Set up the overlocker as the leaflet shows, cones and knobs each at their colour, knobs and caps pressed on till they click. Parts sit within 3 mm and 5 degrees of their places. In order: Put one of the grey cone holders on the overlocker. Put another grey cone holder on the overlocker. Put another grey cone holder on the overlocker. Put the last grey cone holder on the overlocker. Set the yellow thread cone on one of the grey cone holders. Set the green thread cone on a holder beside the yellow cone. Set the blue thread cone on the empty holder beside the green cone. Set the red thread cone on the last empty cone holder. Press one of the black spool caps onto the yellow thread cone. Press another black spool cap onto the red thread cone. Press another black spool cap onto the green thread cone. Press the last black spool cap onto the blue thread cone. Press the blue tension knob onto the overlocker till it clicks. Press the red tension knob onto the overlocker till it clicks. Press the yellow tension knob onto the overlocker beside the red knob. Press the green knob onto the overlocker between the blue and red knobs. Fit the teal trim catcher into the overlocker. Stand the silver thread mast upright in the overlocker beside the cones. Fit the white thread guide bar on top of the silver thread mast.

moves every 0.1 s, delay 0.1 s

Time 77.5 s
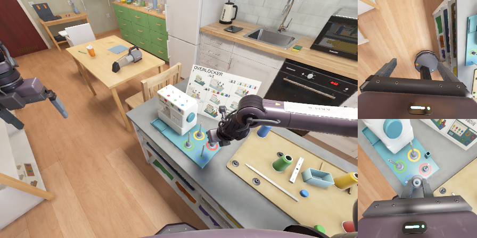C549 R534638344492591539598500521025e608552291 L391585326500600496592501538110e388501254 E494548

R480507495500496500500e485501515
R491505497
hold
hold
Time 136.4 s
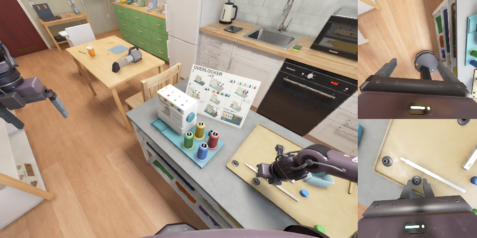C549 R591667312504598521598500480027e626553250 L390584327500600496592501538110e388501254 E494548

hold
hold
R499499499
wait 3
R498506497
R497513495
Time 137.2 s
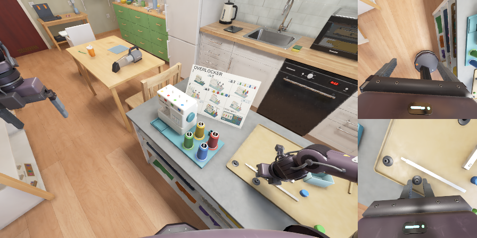C549 R591667312504598521598500480027e626553250 L390584327500600496592501538110e388501254 E494548

R497519495
R498520497
R499517498
R500512499
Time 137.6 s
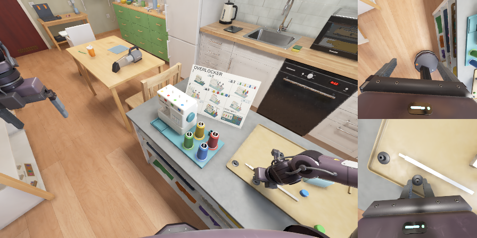C549 R590674311504598521598500480027e625555254 L390584327500600496592501538110e388501254 E494548

R500506499
hold
hold
R500499499500500500472
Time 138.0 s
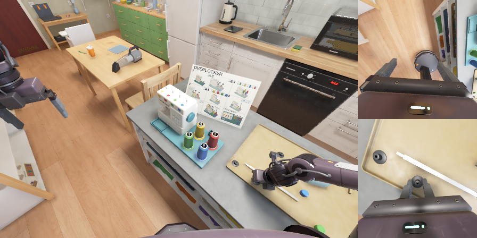C549 R590678310504598521598500480027e624556256 L390584326500600496592501538110e388501254 E494548

hold
hold
hold
hold
hold
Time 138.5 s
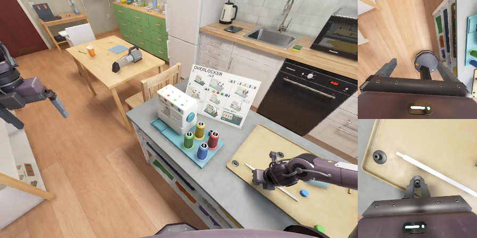C549 R590678310504598521598500480015e625556256 L390584326500600496592501538110e388501254 E494548

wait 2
R498488500
R495476501500499500500
R487467506500497500500
R477463511500494500500
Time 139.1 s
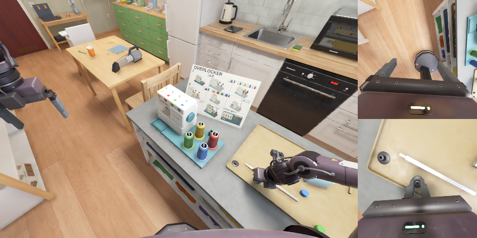C549 R589673311504598521598500481014e625555254 L390584326500600496592501538110e388501254 E494548

R467466517500492500500
R460473520500491500500e494503532
R458478523499490500500
R458480525500489500500
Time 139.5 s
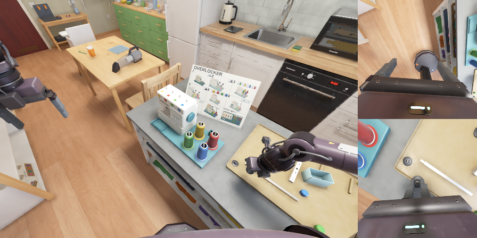C549 R575659318501598521600501492014e624555260 L390584327500600496592501538110e388501255 E494548

R458482525500489500500
R460481527500489500500
R462481530500489500500
R464481532500489500500
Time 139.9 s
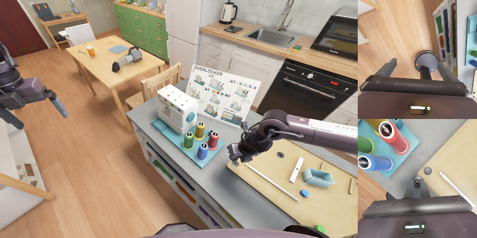C549 R557650330498598521600500509014e617555278 L390584326500600496592501538110e388501254 E494548

R466481535500489500500
R469481537501489500500
R472481539501489500500e469492531
R475481540500489500500e468490529
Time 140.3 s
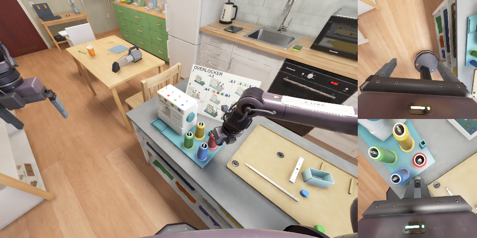C549 R542642346494598520597500526014e606554293 L391584326500600496592501538110e388501254 E494548

R477482542501489500500e467491527
R478486543501489500500
R479496541501490500500
R481507536501491500500
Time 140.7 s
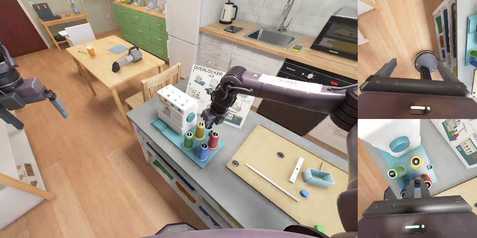C549 R531635365491598519591500542014e592550305 L391585326500600496592501538110e388501253 E494548

R489516522
R497518507500498500500
R501512499
R502503498
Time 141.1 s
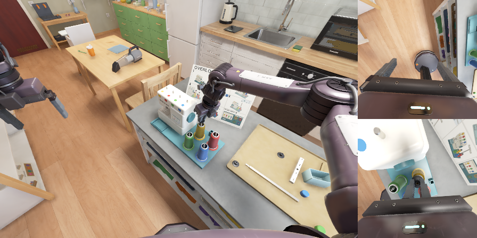C549 R526641376490598518587500550014e582552310 L391585326501600496592501538110e388501253 E494548

hold
hold
hold
hold
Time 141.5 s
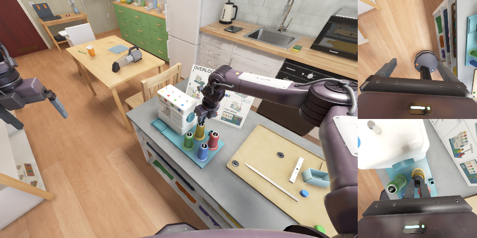C549 R526642376490598518587500550014e581553311 L391585326501600496592501538110e388501253 E494548

R501500499
R502500498
hold
hold
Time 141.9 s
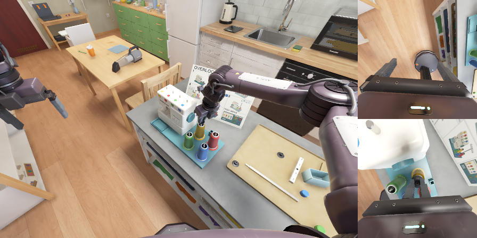C549 R526642376490598518587500550014e581553310 L391585326501600496592501538110e388501253 E494548

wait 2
R501501499
R502503499
R502505499
R502505499
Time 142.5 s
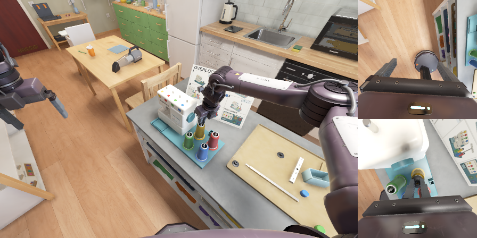C549 R526643376490598518587500550014e581553310 L391585326501600496592501538110e388501253 E494548

R501505499
R501504499
R501502499
hold
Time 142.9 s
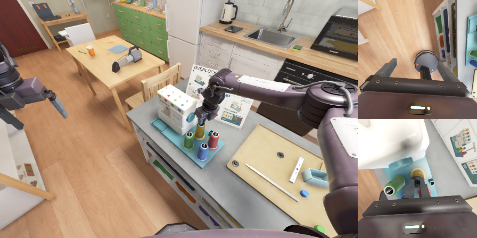C549 R527645376490598518587500550014e581555310 L391585326501600496592501538110e388501253 E494548

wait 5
R501503499
R501507499
R501509499
R501510499
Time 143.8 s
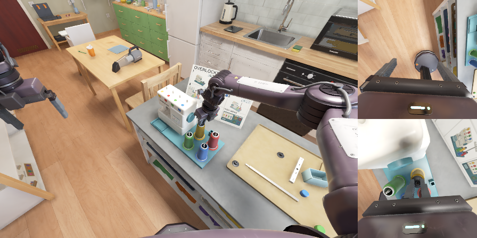C549 R527647376490598518587500550014e581555311 L391585326501600496592501538110e388501253 E494548

R502510500500500500500
R502509500
R502503499
R502498499
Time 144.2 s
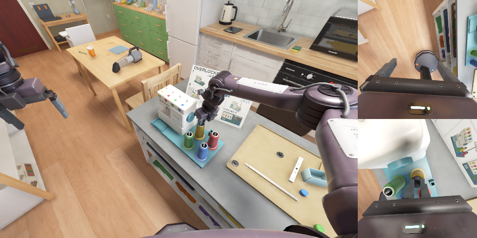C548 R527647377489598519587500550014e581556312 L391585327501600496592501538110e388501255 E494548

R501496499
hold
hold
hold
